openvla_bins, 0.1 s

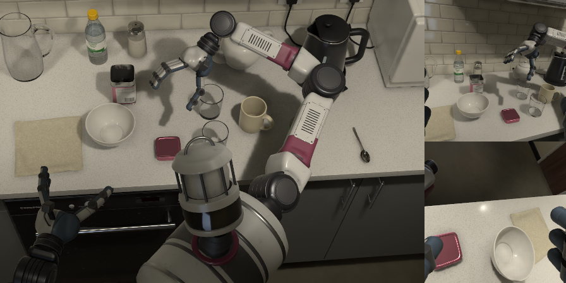R -107 -133 1821, -59 79 14, -76 -49 -43, 106, tips 0 -62 145, 23 61 147, 0 61 147, -23 61 147. L -310 99 1490, 23 -76 61, 97 21 -10, 126, tips 0 76 145, 23 -74 147, 0 -74 147, -23 -74 147. Camera 1695, 5 -55 -83

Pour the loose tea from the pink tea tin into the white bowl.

123 122 138 118 135 135 215 128 128 128 128 128 128 128 128 128 128 128 128 128 128 128 128 128 128 255 128 128 128 128 128 128 128 128 128 128 128 128
